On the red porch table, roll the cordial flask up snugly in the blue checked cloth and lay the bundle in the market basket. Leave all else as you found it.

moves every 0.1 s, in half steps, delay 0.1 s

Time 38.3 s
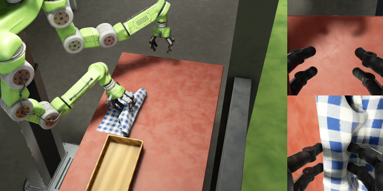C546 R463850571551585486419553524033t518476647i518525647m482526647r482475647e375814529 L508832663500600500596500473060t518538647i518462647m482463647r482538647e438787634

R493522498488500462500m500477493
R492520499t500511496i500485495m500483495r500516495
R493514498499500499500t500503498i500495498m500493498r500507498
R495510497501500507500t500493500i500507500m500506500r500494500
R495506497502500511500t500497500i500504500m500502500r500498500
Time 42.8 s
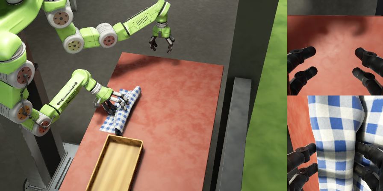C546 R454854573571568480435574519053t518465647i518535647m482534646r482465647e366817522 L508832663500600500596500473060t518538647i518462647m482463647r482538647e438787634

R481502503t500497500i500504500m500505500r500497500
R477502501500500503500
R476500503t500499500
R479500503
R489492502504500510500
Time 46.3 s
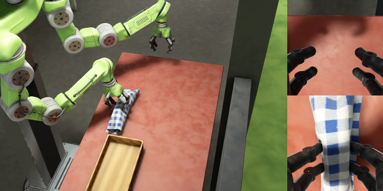C546 R453850573526596492407527526035t518476647i518527647m482527647r482476646e379810532 L508832663500600500596500473060t518538647i518462647m482463647r482538647e438787634

R501502499490500458500
R501506499490500458500
R500512497488500460500
R497518497488500460500
R494522500491500465500t500516495r500521493
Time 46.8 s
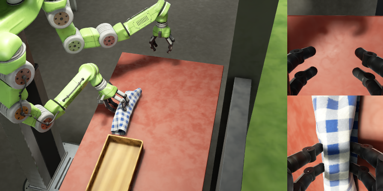C546 R455851573558580483423560522035t518476647i518527647m482527647r482477646e369815526 L508832663500600500596500473060t518538647i518462647m482463647r482538647e438787634

R492518499t500511497i500484496m500484496r500514496
R493514498499500499500t500503499i500494499m500495499r500503499
R495512497502500509500t500492500i500506500m500507500r500492500
R495510497502500511500t500497500i500502500m500503500r500496500
R495504497502500514500t500492500i500509500m500509500r500491500
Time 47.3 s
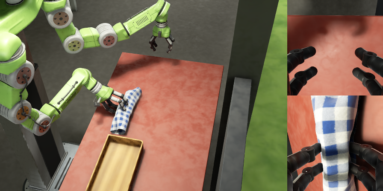C546 R454853573569569481433572519036t518474647i518526646m482525646r482474647e367817523 L508832663500600500596500473060t518538647i518462647m482463647r482538647e438787635

R497496497503500519500t500498500i500504500m500504500r500497500
R500496497503502524500t500493500i500509500m500508500r500493500
R503496497502502530500t500498500i500505500m500503500r500497500
R506494498502502536500t500493500i500510500m500507500r500492500
R507494499502502536500t500497500i500505500m500503500r500497500
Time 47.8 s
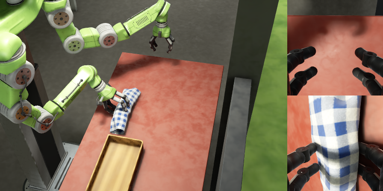C546 R454854573555582482421557521056t518465647i518537647m482536647r482465647e370815526 L508832663500600500596500473060t518538647i518462647m482463647r482538647e438787634

R507498499498502537500t500492500i500508500m500509500r500492500
R507502499494504535500t500493500i500505500m500509500r500493500
R507508499489504536500i500503500
R506514500487504536500t500499500i500499500m500499500r500498500
R506514500485506535500
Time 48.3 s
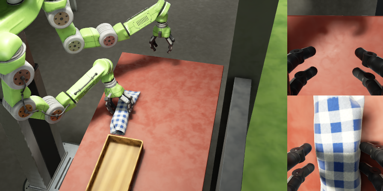C546 R455854573529594479408533522073t518456647i518546647m482547647r482457647e383810536 L508832663500600500596500473060t518538647i518462647m482463647r482538647e438787634

R506512500485508535500t500503500i500497500m500497500r500503500
R506510500488508535500t500508500i500492500m500493500r500509500
R504506499494508532500t500512500i500488500m500488500r500512500
R500502497499506520500t500512500i500488500m500488500r500512500
Rt500507500i500488500m500488500r500510500
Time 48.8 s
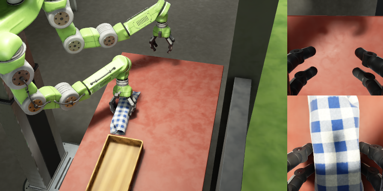C546 R456858573494594467404503526060t518463647i518539647m482541647r482463647e399800546 L508832663500600500596500473060t518538647i518462647m482463647r482538647e438787634

R496498498500500500500t500501500i500495500m500489500r500505500
Rt500501499i500500499m500499499r500505499
Rt500507498i500493498m500494498r500507498
Rt500513497i500485496m500485496r500516496
Rt500517496i500477495m500477495r500522494
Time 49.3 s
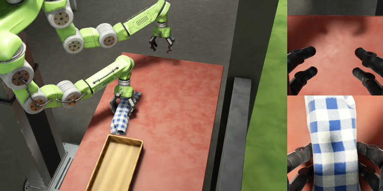C546 R456858573491594467404500527056t518465647i518537647m482538647r482468647e400799547 L508832663500600500596500473060t518538647i518462647m482463647r482538647e438787634

Ri500477495
hold
R499498499
R499492499t500520495i500472493m500472493r500527492
R499470499500500497500t500527492i500463488m500463489r500536487
R497448497498498494500t500528491i500461487m500461488r500538486
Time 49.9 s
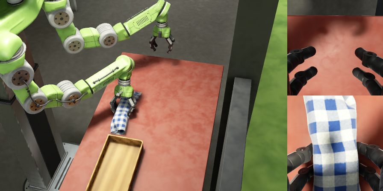C546 R456858573491594467404500527054t518466647i518536646m482537646r482468646e400799547 L508832663500600500596500473060t518538647i518462647m482463647r482538647e438787634

R496430496498498491500m500461487r500538485
R495420491498496491500
R495416486498496491500
R493420477496496490500
R489432464498498491500
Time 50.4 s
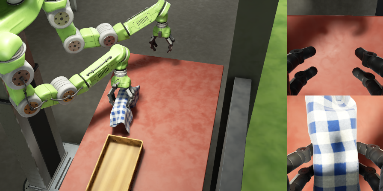C546 R456839570499594465403508524053t518467646i518536646m482537646r482468646e397792545 L508832663500600500596500473060t518538647i518462647m482463647r482538647e438787634

R487444450498498494500
R484460431499498496500
R481474418
R479486404499498499500e455498449
R478494397
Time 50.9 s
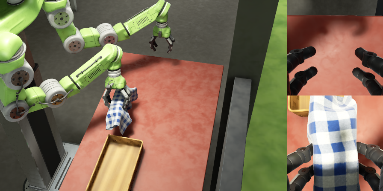C546 R453829555504593465403513522053t518467646i518536646m482537646r482468646e388787536 L508832663500600500596500473060t518538647i518462647m482463647r482538647e438787634

R475498394
R475500394e456526459 Le501498501
R475498394499498501500e457530466 Le500496500
R474500392
R475498391
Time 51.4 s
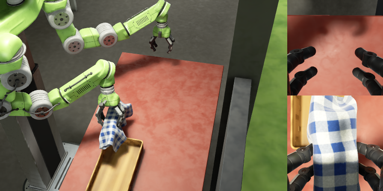C546 R448829530505593464403513521053t518467646i518536646m482537646r482468646e375791525 L508832663500600500596500473060t518538647i518462647m482463647r482538647e438786634

R477500392
R475500394
R476498395499498499500
R478502400
R480504405499500501500
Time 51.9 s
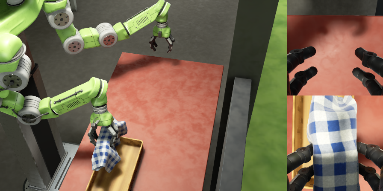C546 R442829503505593464403513520053t518467646i518536646m482537646r482468646e366795520 L508832663500600500596500473060t518538647i518462647m482463647r482538647e438786634

R485506414
R490508429500500503500
R494506457
hold
hold
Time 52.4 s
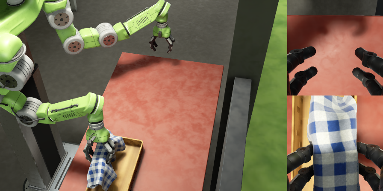C546 R439831483503594465403511520053t518467646i518536646m482537646r482468646e365797520 L508832663500600500596500473060t518538647i518462647m482463647r482538647e438786634

R499496501
hold
hold
hold
hold
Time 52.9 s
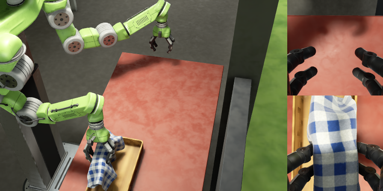C546 R439831483504593464403511520053t518467646i518536646m482537646r482468646e365797520 L508832663500600500596500473060t518538647i518462647m482463647r482538647e438786634

hold
hold
hold
hold
R497502500
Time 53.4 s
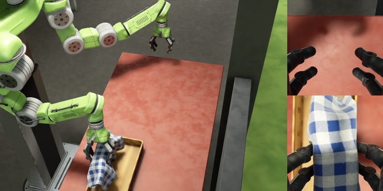C546 R439831483504593464403511520053t518467646i518536646m482537646r482468646e365797520 L508832663500600500596500473060t518538647i518462647m482463647r482538647e438786634

R501528499501502504500
R507554499502504509500
R514562498504506510500
R522554494502504509500
R529542493501502504500
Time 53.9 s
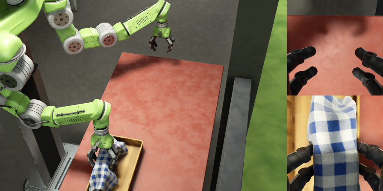C546 R441841483497594466403505523053t518467646i518536646m482537646r482468646e368800520 L508832663500600500596500473060t518538647i518462647m482463647r482538647e438786634

R533534492503502503500
R532528491503502503500
R527528492501502504500
R519528494
R513528497
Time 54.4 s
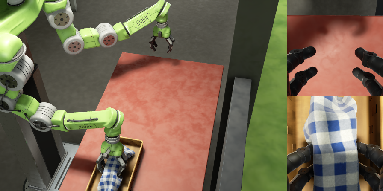C546 R449851481492594467403500525053t518467646i518536646m482537646r482468646e378802517 L508832663500600500596500473060t518538647i518462647m482463647r482538647e438786634

R506528498
R501526499
R497516500
hold
hold
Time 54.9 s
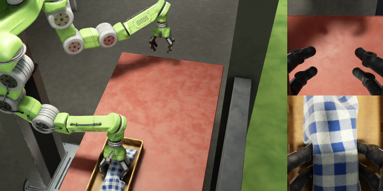C546 R451857481492594467403501525053t518467646i518536646m482537646r482468646e380805517 L508832663500600500596500473060t518538647i518462647m482463647r482538647e438786634

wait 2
R497498500501500501500
hold
R499500499t500526491i500462487m500462488r500536486
Rt500517496i500474494m500473494r500524493
Rt500502499i500492499m500492499r500504499
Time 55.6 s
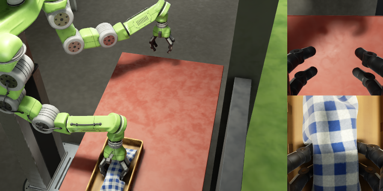C546 R451857481491594467403500525053t518467646i518536646m482538646r482468646e380805517 L508832663500600500596500473060t518538647i518462647m482463647r482538647e438786634

Rt500493500i500503500m500502500r500492500
Rt500493500i500505500m500503500r500491500
Rt500493500m500504500r500491500
Rt500497500r500496500
Rt500500501i500501500m500501500r500499500
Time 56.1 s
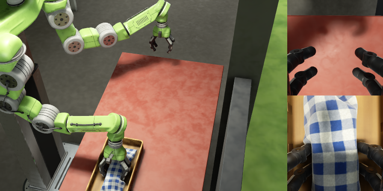C546 R451857481492594467403500525066t518459646i518540646m482540646r482459646e381805517 L508832663500600500596500473060t518538647i518462647m482463647r482538647e438786634

R497492500t500499500i500502500m500502500r500499500
R496470498499500499500t500499500
R497448500499498496500
R499436501499498493500
R501434504498498491500t500496500i500504500m500504500r500496500
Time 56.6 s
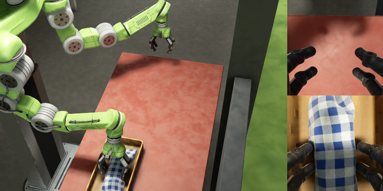C546 R450851481493594466403501524068t518458646i518542646m482542646r482458646e380803517 L508832663500600500596500473060t518538647i518462647m482463647r482538647e438786634

R505432506496496490500t500492500i500508500m500508500r500491500
R508428506497494487500m500508500e493476504
R511426509497494484500e494476502
R512426511497494484500e494478502 Le503506500
R515426511495494483500
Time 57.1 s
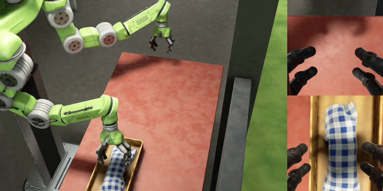C546 R453831483506593464403514520084t518450646i518550647m482550646r482450646e377798518 L508832663500600500596500473060t518538647i518462647m482463647r482538647e438785634

R514432509497494484500
R508458506
hold
R499498499499500499500
hold
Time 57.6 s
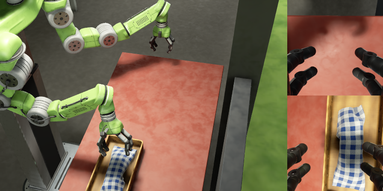C546 R456821485515591462404522516084t518450646i518550646m482550646r482450646e377795518 L508832663500600500596500473060t518538647i518462647m482463647r482538647e438787635

hold
hold
hold
hold
hold
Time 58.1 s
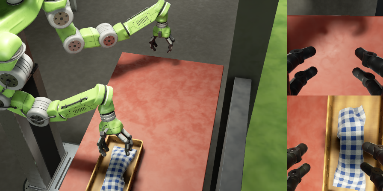C546 R456820485516591462404523516084t518450646i518550646m482550646r482450646e377795519 L508832663500600500596500473060t518538647i518462647m482463647r482538647e438787634

hold
hold
hold
hold
hold
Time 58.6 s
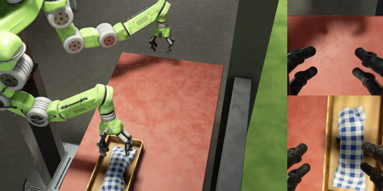C546 R456821485515591462404523516084t518450646i518550646m482550646r482450646e377795519 L508832663500600500596500473060t518538647i518462647m482463647r482538647e438787635

done
